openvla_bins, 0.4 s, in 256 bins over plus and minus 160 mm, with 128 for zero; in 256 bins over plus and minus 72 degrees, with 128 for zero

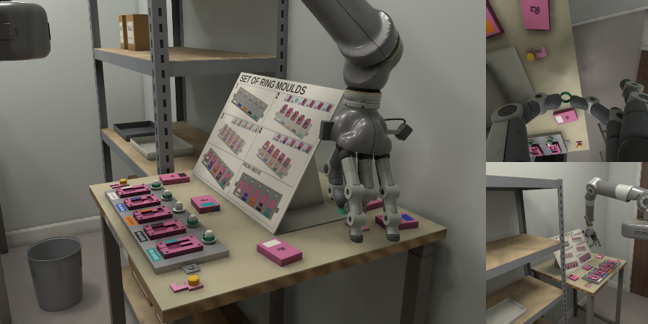R 180 80 786, -8 96 26, 23 27 -93, 13, tips 0 -21 159, 30 103 173, 0 15 160, -30 100 174. Base. Camera 376, 0 -96 -28

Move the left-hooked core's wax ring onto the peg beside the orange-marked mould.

59 118 116 126 115 123 0 128 128 128 128 127 128 128 128 128 128 128 128 128 128 128
